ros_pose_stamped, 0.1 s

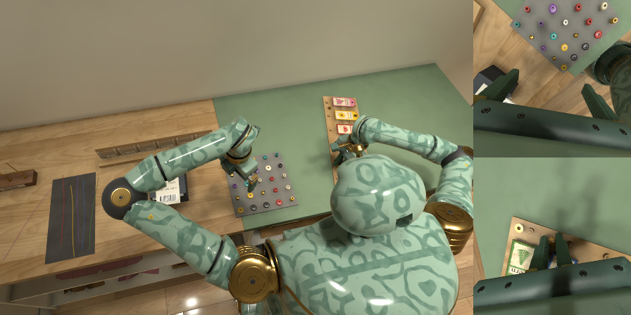R 438 -194 27, -6 16 -99, 96 28 -1, 14. L 400 202 184, 0 -1 -100, -86 -50 0, 110. Base. Camera 16 305 964, 49 -13 -86, -21 -98 2
right_pose: {position: {x: 0.4380, y: -0.1940, z: 0.0272}, orientation: {x: -0.597, y: -0.798, z: -0.047, w: 0.071}}
right_gripper: {position: 0.0136}
left_pose: {position: {x: 0.3998, y: 0.2015, z: 0.1838}, orientation: {x: 0.867, y: -0.498, z: 0.002, w: 0.002}}
left_gripper: {position: 0.1100}
base: {forward: 0.0000, left: 0.0000, turn_left: 0.000}

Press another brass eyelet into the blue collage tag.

right_pose: {position: {x: 0.4381, y: -0.1963, z: 0.0387}, orientation: {x: -0.597, y: -0.798, z: -0.047, w: 0.070}}
right_gripper: {position: 0.0070}
left_pose: {position: {x: 0.3995, y: 0.2016, z: 0.1839}, orientation: {x: 0.867, y: -0.498, z: 0.002, w: 0.002}}
